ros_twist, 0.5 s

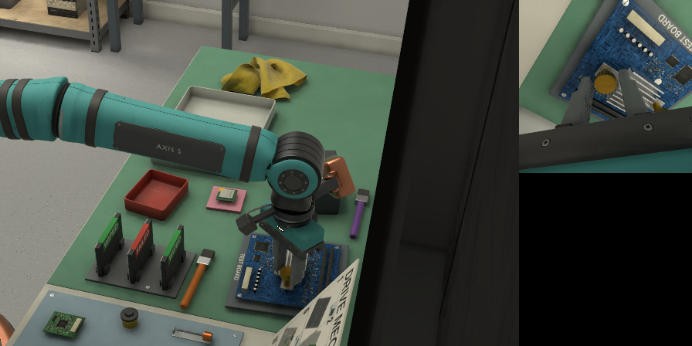R 854 123 63, 0 0 -100, -83 55 0, 33. Camera 1078 -896 1056, -21 77 -60, 96 29 3

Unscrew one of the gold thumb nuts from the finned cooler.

twist: {linear: {x: 0.000, y: 0.001, z: -0.001}, angular: {x: 0.02, y: 0.01, z: 0.05}}
gripper: {position: 0.000}
